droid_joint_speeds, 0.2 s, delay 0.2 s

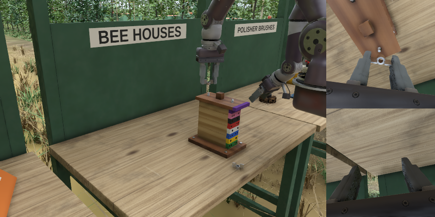R joints 0 43 35 103 -1 -40 0, 507 -189 114, 64 1 -77, -1 100 0, 76. L joints -3 29 18 93 0 40 -26, 480 169 253, 0 0 -100, 48 88 0, 37. Torso joints 820. Base. Camera -268 900 514, 77 -54 -34, -57 -82 0

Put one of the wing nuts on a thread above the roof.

[0.00, 0.00, 0.00, 0.00, 0.00, 0.00, 0.00, 0.19, -0.02, 0.11, 0.09, -0.01, 0.00, -0.19, 0.02, 0.71, 0.000, 0.000, 0.000, 0.00]
